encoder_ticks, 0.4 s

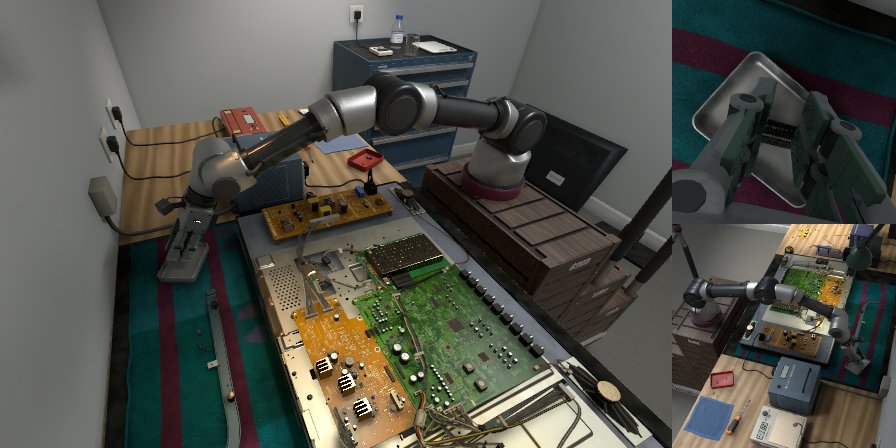R joints -2 69 42 -2 39 3, 1161 -130 853, 50 0 -87, 0 -100 0, 24. Camera 1069 546 1430, -32 -70 -64, -92 40 3
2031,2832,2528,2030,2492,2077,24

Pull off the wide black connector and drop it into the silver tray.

2031,2843,2523,2030,2487,2078,10
